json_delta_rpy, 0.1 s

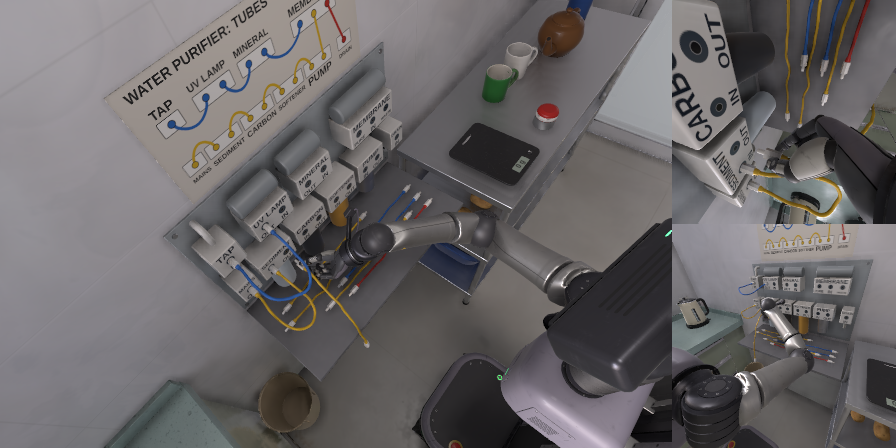R 600 116 992, 71 71 2, -5 8 -100, 3, tips 13 29 104, 13 50 105, 6 38 53, -8 36 47. Base. Camera 211 270 1786, 43 -31 -85, -75 -65 -15

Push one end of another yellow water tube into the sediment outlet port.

{"arm": {"position": {"x": 0.9, "y": 0.5, "z": 0.0}, "grip": 0.00}}
